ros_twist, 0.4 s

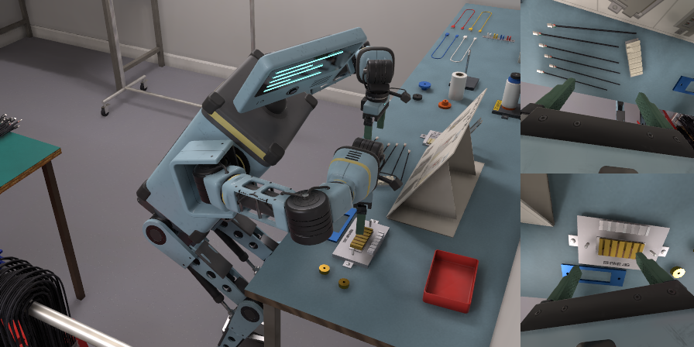R 439 -91 67, -1 0 -100, 23 -97 -1, 98. L 397 253 136, 2 0 -100, -12 -99 0, 110. Base. Camera 673 -1390 1091, -31 77 -56, 93 36 -2

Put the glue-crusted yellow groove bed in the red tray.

right_twist: {linear: {x: 0.035, y: -0.059, z: -0.021}, angular: {x: -0.02, y: -0.01, z: -0.77}}
right_gripper: {position: 0.098}
left_twist: {linear: {x: 0.000, y: 0.000, z: 0.000}, angular: {x: 0.00, y: 0.00, z: 0.00}}
left_gripper: {position: 0.110}
cmd_vel: {linear: {x: 0.000, y: 0.000}, angular: {z: 0.000}}
